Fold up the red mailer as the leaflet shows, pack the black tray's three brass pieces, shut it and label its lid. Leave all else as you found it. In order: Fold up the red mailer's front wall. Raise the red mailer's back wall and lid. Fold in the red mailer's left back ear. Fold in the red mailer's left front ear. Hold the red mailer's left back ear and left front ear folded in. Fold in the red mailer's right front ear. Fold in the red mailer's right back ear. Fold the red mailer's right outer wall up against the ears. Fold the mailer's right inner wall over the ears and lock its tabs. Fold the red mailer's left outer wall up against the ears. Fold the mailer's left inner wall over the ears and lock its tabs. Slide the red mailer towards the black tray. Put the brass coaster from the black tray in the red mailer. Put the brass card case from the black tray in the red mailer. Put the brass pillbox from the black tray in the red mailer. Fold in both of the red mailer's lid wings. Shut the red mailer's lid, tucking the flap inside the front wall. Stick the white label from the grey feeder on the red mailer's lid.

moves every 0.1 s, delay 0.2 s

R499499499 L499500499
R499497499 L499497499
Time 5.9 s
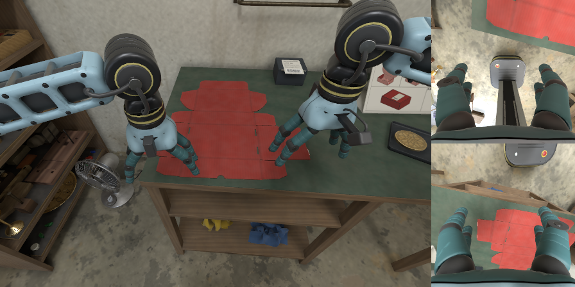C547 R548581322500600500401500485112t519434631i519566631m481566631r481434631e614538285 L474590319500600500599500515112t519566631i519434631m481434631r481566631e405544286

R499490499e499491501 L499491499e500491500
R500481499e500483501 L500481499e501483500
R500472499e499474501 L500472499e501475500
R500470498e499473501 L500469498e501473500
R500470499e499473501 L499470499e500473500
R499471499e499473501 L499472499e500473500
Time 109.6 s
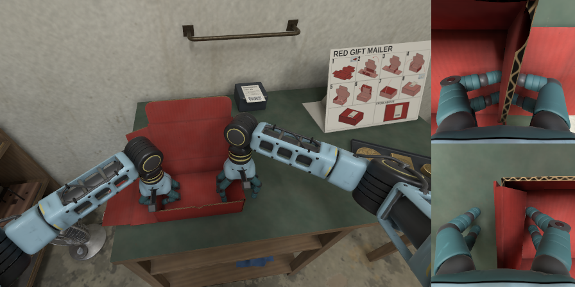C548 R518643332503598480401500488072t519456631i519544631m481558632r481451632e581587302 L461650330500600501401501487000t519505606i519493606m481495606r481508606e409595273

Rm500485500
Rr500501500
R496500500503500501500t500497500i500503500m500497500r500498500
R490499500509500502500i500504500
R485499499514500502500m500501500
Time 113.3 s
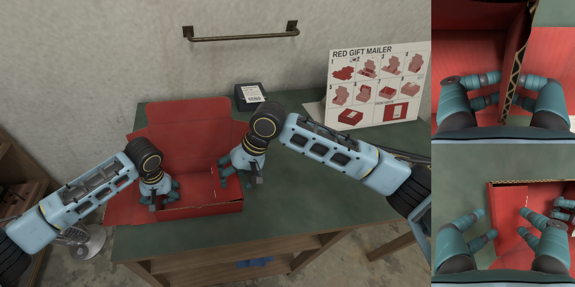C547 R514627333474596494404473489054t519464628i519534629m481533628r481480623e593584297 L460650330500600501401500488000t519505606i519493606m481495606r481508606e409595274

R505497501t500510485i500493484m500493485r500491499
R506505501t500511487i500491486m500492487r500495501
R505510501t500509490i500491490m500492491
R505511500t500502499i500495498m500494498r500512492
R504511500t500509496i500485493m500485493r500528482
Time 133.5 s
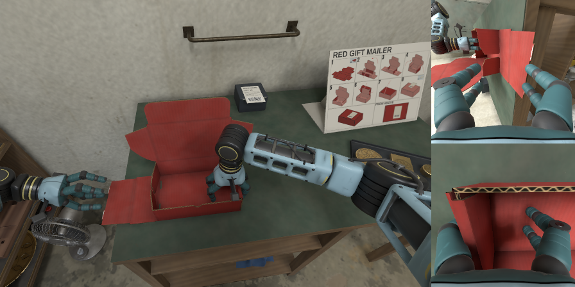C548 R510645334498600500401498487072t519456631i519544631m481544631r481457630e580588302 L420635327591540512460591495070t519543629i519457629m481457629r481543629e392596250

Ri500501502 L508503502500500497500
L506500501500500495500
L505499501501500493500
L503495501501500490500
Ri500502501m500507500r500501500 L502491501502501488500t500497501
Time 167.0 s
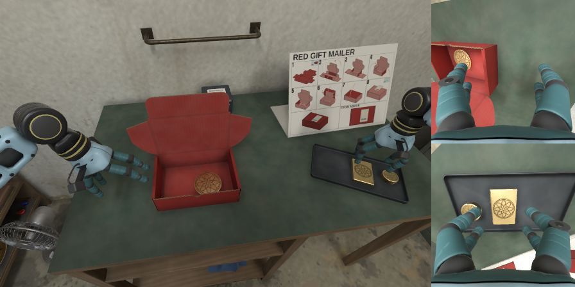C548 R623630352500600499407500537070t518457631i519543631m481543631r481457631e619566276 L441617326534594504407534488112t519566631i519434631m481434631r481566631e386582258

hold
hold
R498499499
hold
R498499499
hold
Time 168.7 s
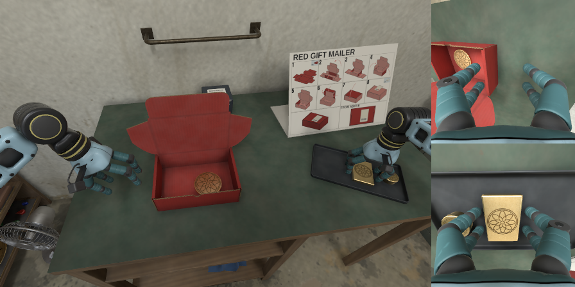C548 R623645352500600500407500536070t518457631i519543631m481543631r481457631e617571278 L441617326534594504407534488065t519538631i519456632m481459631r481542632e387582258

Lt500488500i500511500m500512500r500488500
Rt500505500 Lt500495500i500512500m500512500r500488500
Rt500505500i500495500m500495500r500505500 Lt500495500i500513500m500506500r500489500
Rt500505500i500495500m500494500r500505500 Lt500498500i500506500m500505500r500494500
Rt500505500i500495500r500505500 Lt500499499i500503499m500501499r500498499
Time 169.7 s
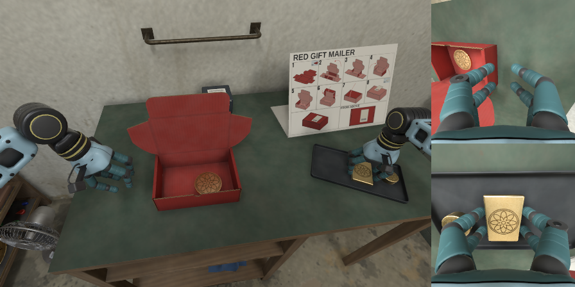C548 R623645352500600500407500536057t518464631i519538631m481537631r481463631e617571278 L441617326534594504407534488025t519520631i519479632m481479631r481521631e387582258

Rt500520495i500471493m500471493r500528493
Rt500521495i500468492m500468492r500531492
hold
R500502499
Rr500529492
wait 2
R497485499500499500500
R492468498500498500500
R476450497500495500500
R458443494500492500500
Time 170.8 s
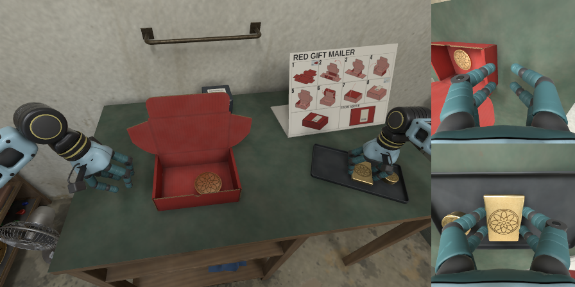C548 R622643352500600500407500536054t518467631i519537631m481536631r481466631e617571277 L441617326534594504407534488024t519520631i519480632m481480631r481520631e387582258

R439448493500490500500
R427459492500489500500e499493505 L499500499
R418474492500489500500e493501513
R413485491499489501500e487509520
R410491491499490501500e481515526
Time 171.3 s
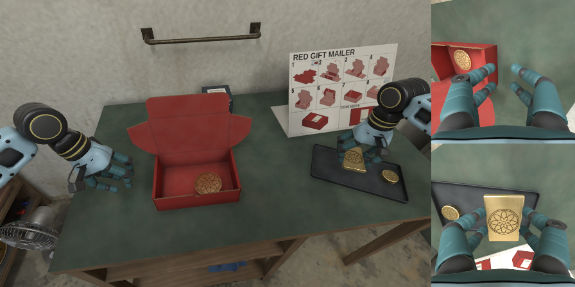C548 R601623350501600501403501524054t518467631i519537631m481536631r481466631e620565275 L441617326534594504407534488024t519520631i519480632m481480631r481520631e387582258

R409494491499490501500e475518531
R408494491500491501500e469518535
R409495491500491501500e463518537
R409495491500491501500e457517538
R410495491500491501500
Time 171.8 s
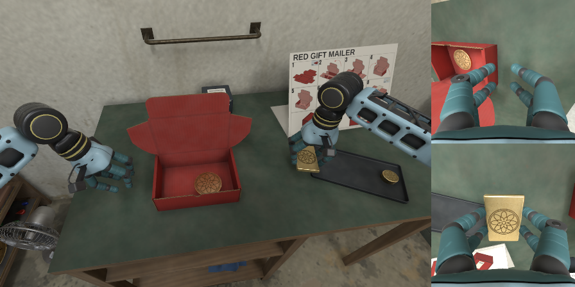C548 R563620347501600500400501510054t518467631i519537631m481536631r481466631e612570285 L441617326534594504407534488024t519520631i519480632m481480631r481520631e387582258

R410496491500491501500
R410497492500491501500
R411498492500491501500
R413502491500491500500
R422516492501493501500
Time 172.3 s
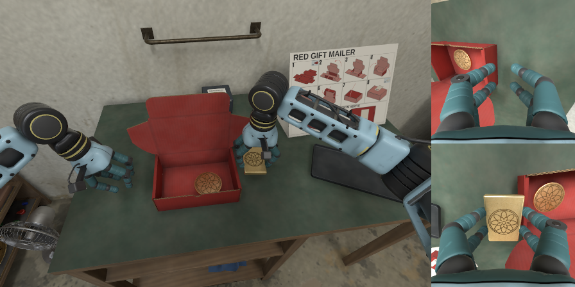C548 R525619344501600499400501497054t518467631i519537631m481536631r481466631e591577301 L441617326534594504407534488024t519520631i519480632m481480631r481520631e387582258

R435533493501495501500
R458550495
R479556497
R495548498
R501532499
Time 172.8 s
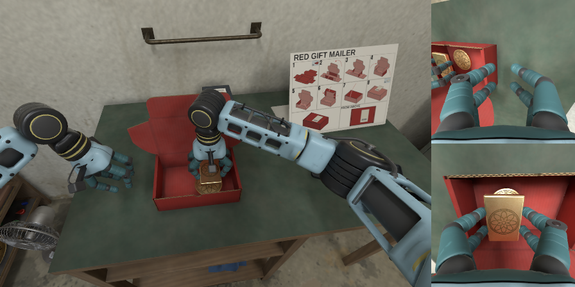C548 R497630341501600499401501488054t518467631i519537631m481536631r481466631e566581307 L442617326534594504407534488024t519520631i519480632m481480631r481520631e387582258

R502518500
R502510499t500514497i500476495m500476495r500522495
Rt500505499i500492499m500492499r500508499
R502502499t500499500i500501500m500501500r500499500
Rt500497500i500503500m500503500r500497500
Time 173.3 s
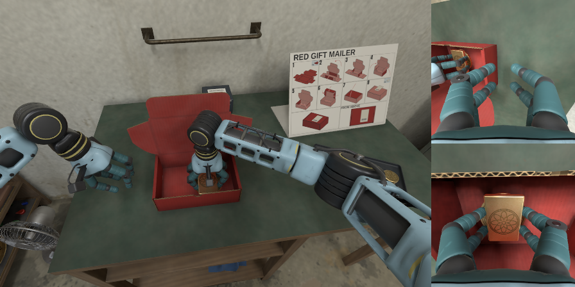C548 R496642341500600500401500488054t518466631i519537631m481536631r481466631e564586305 L442617326534594504407534488024t519520631i519480632m481480631r481520631e387582258

Rt500495500i500505500m500505500r500495500
Rt500494500i500505500m500505500r500494500
Ri500503500m500503500r500496500
Ri500499500m500501500
Ri500499500m500499500
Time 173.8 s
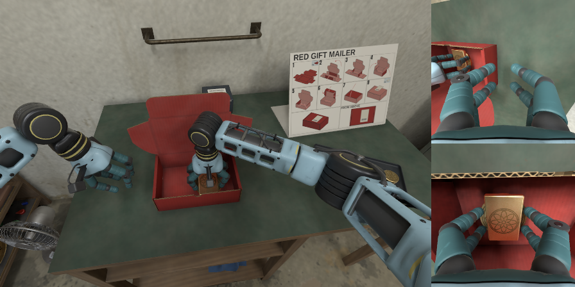C548 R496642341500600500401500488066t518460631i519542631m481541631r481460631e564586305 L442617326534594504407534488024t519520631i519480632m481480631r481520631e387582258

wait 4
R502500499
hold
hold
hold
R501482500
R503463500e504484508
R510444501
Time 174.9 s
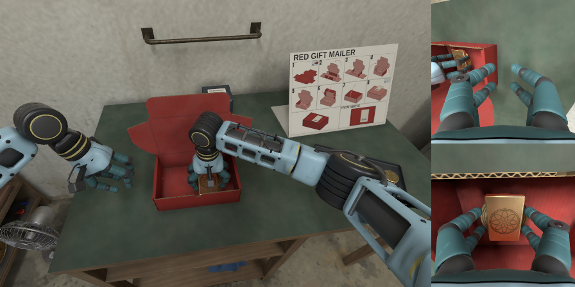C548 R496642341500600500401500488067t518459631i519542631m481541631r481459631e564586305 L442617326534594504407534488024t519520631i519480632m481480631r481520631e387582258

R521437501
R543448503500502500500
R564466504499505500500t500506500i500495500m500495500r500505500
R580484506499508499500
R587495505499509499500i500495500m500495500r500505500
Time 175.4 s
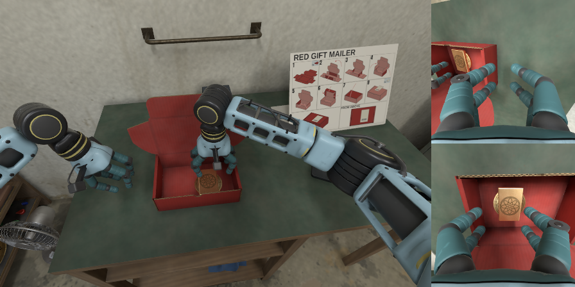C548 R502622342500600501401500489067t518459631i519542631m481541631r481459631e571579308 L442617326534594504407534488024t519520631i519480632m481480631r481520631e387582258

R590501505500509499500t500501500i500499500m500499500r500501500
R590504503500509499500t500506500i500491499m500491499r500509499
R590506502499508499500t500502500i500497500m500498500r500503500
R589508501499508499500t500508500i500488499m500488499r500512499
R589509500499507499500t500499500i500501500m500501500r500498500
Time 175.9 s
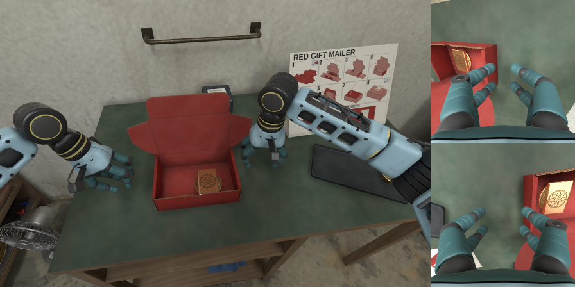C548 R537619344500600501400500501055t518465631i519536631m481535631r481465631e597576297 L441617326534594504407534488024t519520631i519480632m481480631r481520631e387582258

R589509500500507499500
R589509500500507499500
R589509500500508499500
R588508500500508499500
R587508500500508499500
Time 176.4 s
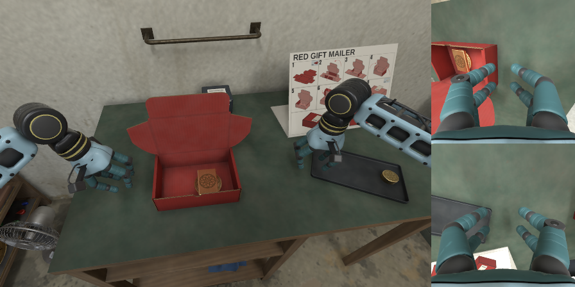C548 R575623345500600500401500512050t518467631i519533631m481532631r481467631e616569280 L441617326534594504407534488024t519520631i519480632m481480631r481520631e387582258

R587508500501507499500
R587509500501507499500
R586509500501507499500
R582508499500507499500
R570507499500506499500e496504507
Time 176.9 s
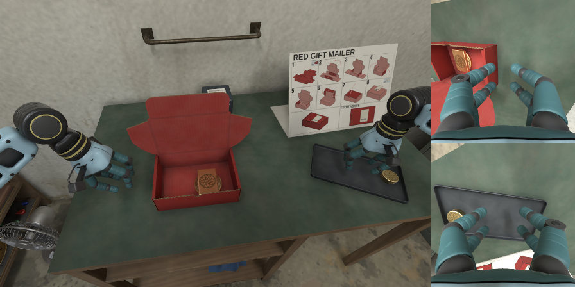C548 R612627345500600500403500522051t518466631i519534631m481533631r481466631e622563270 L441617326534594504407534488024t519520631i519480632m481480631r481520631e387582258

R555506499500505499500e495503512
R533504499e496502510
Re498501506
hold
R499499500
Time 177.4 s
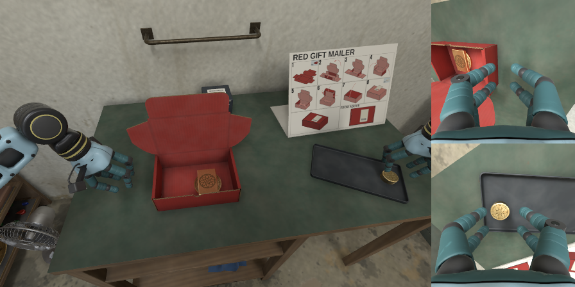C548 R641630345499600500405499531051t518466631i519534631m481533631r481466631e621563272 L441617326534594504407534488024t519520631i519480632m481480631r481520631e386582258

hold
hold
R498507500t500502500i500497500m500497500r500503500
R497516501t500508499i500487498m500487498r500513498
R497527502t500503500i500496500m500496500r500505500
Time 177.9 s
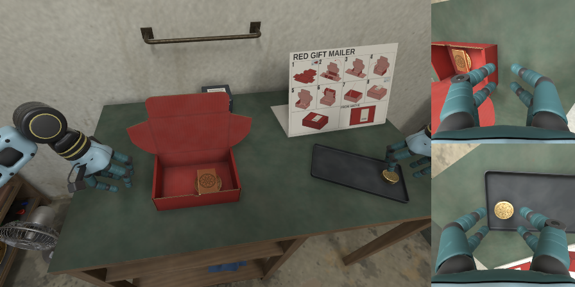C548 R642630345500600500405500531051t518466631i519534631m481533631r481466631e621563272 L441617326534594504407534488024t519520631i519480632m481480631r481520631e386581258

R497532502t500510498i500485497m500485497r500515497
R498532502t500499501i500504501m500504501r500497501
R499526500
R499516499
R499507499
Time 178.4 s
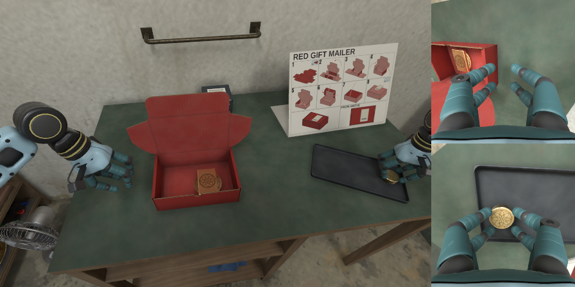C548 R641642347500600500405500531035t518473630i519524630m481524630r481476630e619567275 L441617326534594504407534488024t519520631i519480632m481480631r481520631e386581258

hold
Rt500505500i500496500m500496500r500504500
hold
hold
Rt500505500i500496500m500496500r500504500
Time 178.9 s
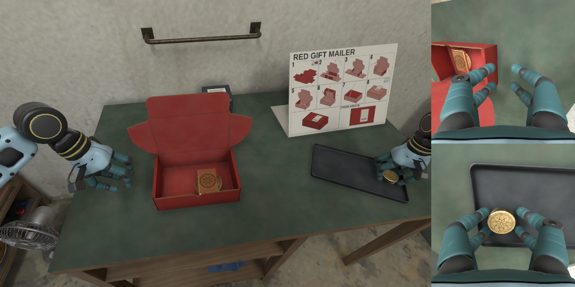C548 R641644347500600500405500531040t518472631i519528631m481528631r481472631e618569277 L441617326534594504407534488024t519520631i519480632m481480631r481520631e387582258

Rt500505500i500496500m500496500r500504500
Rt500505500i500496500m500496500r500504500
Rt500505500i500496500m500496500r500504500
Rt500505500i500496500m500496500r500504500
Rt500504499i500495499m500495499r500505499
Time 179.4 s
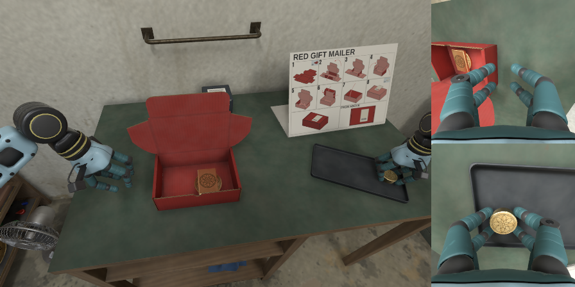C548 R641644347500600500405501531031t518477631i519524631m481524631r481477631e618569277 L441617326534594504407534488024t519520631i519480632m481480631r481520631e387582258

Rt500510497i500484495m500484495r500516495
Rt500517493i500474489m500474489r500525489
Rt500518493i500472488m500472488r500527488
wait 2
R498485499
R493468499500499500500
R477451500500496500500
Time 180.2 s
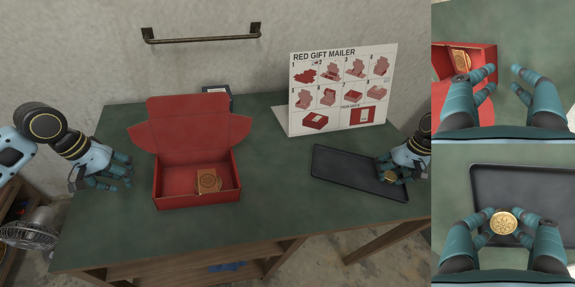C548 R641644347500600500405500531025t519480630i519521630m481521630r481481630e618569277 L441617326534594504407534488024t519520631i519480632m481480631r481520631e387582258

R458444499500493500500
R439449499500491500500
R428459499500491501500
R420474498500492501500
R415485497499492501500
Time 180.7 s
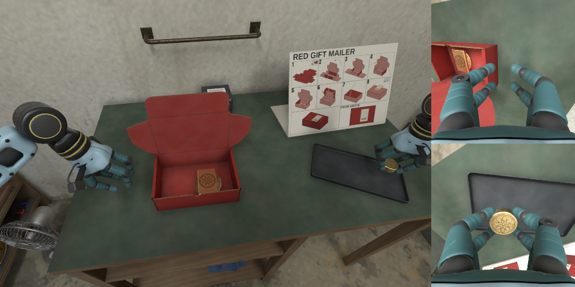C548 R629627347501600500403501525025t519480630i519521630m481521630r481481630e622562271 L441617326534594504407534488024t519520631i519480632m481480631r481520631e386581258

R412492496499493501500
R411495496499493501500
R411496496500494501500
R410496496500493501500
R410496496500493501500
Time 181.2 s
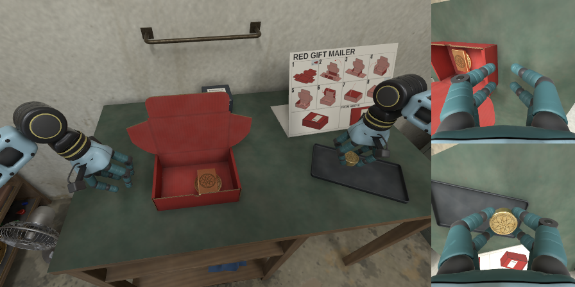C548 R595620346501600500401501514025t519480630i519521630m481521630r481481630e620564274 L441617326534594504407534488024t519520631i519480632m481480631r481520631e387581258

R411496496500493501500e465519539
R412496496500494501500e459517540
R412496496500494501500e453515540
R412497495500494501500
R413497493500494500500
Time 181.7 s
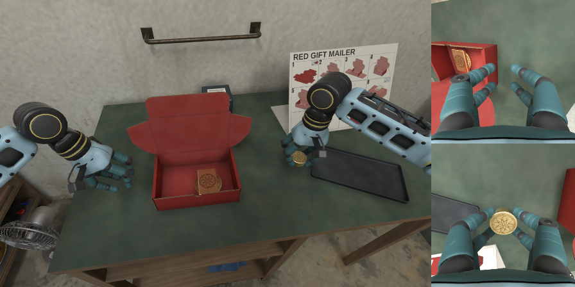C548 R557619345501600500400501504025t519480630i519521630m481521630r481481630e608572289 L441617326534594504407534488024t519520631i519480632m481480631r481520631e387582258

R413497492501495500500
R413498491501495501500
R413499491501495501500
R414499491500495501500
R415500491500495501500
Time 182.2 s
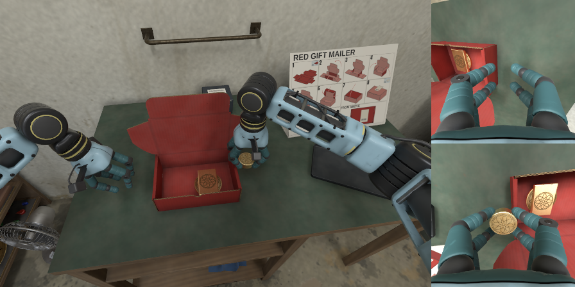C548 R520619343501600500400501496025t519480630i519521630m481521630r481481630e584578304 L441617326534594504407534488024t519520631i519480632m481480631r481520631e387582258

R418505491500495501500
R429522491
R445542493501498501500
R468556495
R486560498
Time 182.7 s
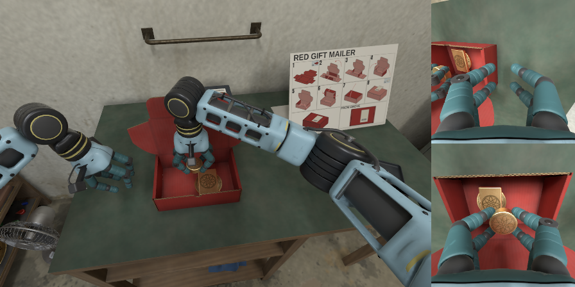C548 R484621340501600499401501489025t519480630i519521630m481521630r481481630e553577309 L442617326534594504407534488024t519520631i519480632m481480631r481520631e387582258

R497548499e494514492
R502533500
R503518500
R503510500t499512496i501480492m501480492r501520492
R502505500t500504499i500493498m500493498r500507498
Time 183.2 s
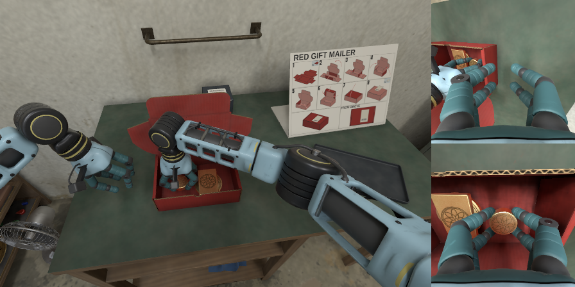C548 R475642339501600500401501488025t519480630i519521630m481521630r481481630e543583305 L442617326534594504407534488024t519520631i519480632m481480631r481520631e387582258

Rt500499500i500501500m500501500r500499500
Rt500497500i500503500m500503500r500497500
Rt500495500i500505500m500504500r500495500
Rt500493500i500506500m500506500r500493500
Ri500506500m500506500r500493500
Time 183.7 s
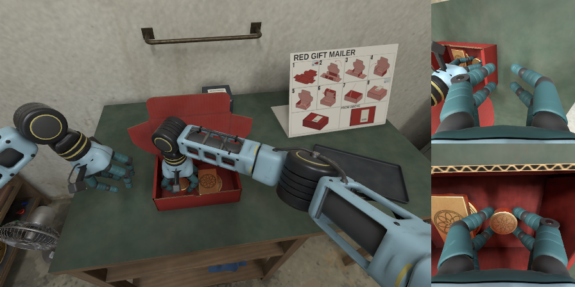C548 R476645339500600500401500488030t519478630i519524630m481523630r481478631e544584304 L442617326534594504407534488024t519520631i519480632m481480631r481520631e387582258

Rt500497501i500502501m500503501r500496501
hold
hold
R501484499
R501468499 L501499500501501500500
R505448499 L500495502504505500500
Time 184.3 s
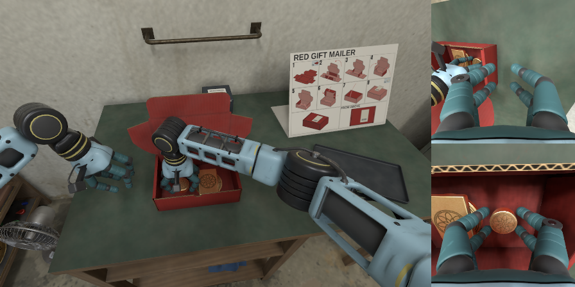C548 R476645339500600500401500488042t519471631i519529631m481529631r481471631e544584304 L442617326534594504407534488024t519520631i519480632m481480631r481520631e387582258

R511438500500498501500 L499491505509511500500
R527439502501493502500 L498486508515519500500
R543446505502486504500t500505500i500495500m500495500r500506500 L497484511519524500500
R559458508504477506500 L497482512521527500500
R570468510506469508500t500506500i500495500m500495500r500506500 L496481513522528500500
